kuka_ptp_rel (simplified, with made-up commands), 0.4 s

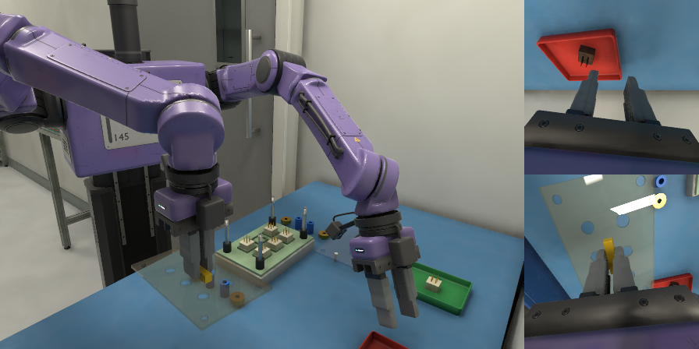R joints 122 13 48 77 -26 -83 59, 569 -86 153, 0 0 -100, -15 99 0, 11. L joints 109 -2 13 48 -6 -42 21, 748 153 74, 44 -6 -90, 9 100 -2, 38. Torso joints 690. Base. Camera 979 -272 457, -76 55 -35, 58 81 1

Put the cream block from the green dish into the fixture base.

R: PTP_REL {A1 0.05, A2 0.14, A3 -0.02, A4 0.14, A5 -0.06, A6 0.07, A7 -0.04}
R: GRIP(0.0)
L: PTP_REL {A1 2.17, A2 7.75, A3 -2.57, A4 2.35, A5 3.28, A6 -7.56, A7 2.18}
